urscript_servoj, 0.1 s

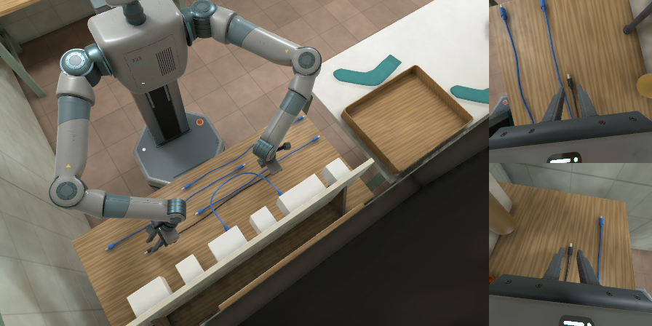R joints 79 33 -100 90 -119 103 -33, 643 -329 68, 3 -56 -83, -100 -5 0, 32. L joints 93 34 -118 100 -99 77 -25, 605 264 65, 1 26 -96, 100 -4 0, 32. Torso joints 726. Base. Camera 989 -158 1396, -32 22 -92, 51 86 3
servoj([1.3777, 0.5755, -1.7486, 1.5740, -2.0687, 1.7905, -0.5734]) # right
rq_move(191) # right
servoj([1.6277, 0.5967, -2.0595, 1.7401, -1.7308, 1.3501, -0.4289]) # left
rq_move(192) # left
set_torso([0.726])
set_base([0.000, 0.000, 0.0000])

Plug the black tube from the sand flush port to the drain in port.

servoj([1.3556, 0.5800, -1.7594, 1.5542, -2.0892, 1.7606, -0.5811]) # right
servoj([1.6008, 0.6009, -2.0684, 1.7183, -1.7522, 1.3280, -0.4409]) # left
rq_move(198) # left
set_base([0.000, 0.000, -0.0001])
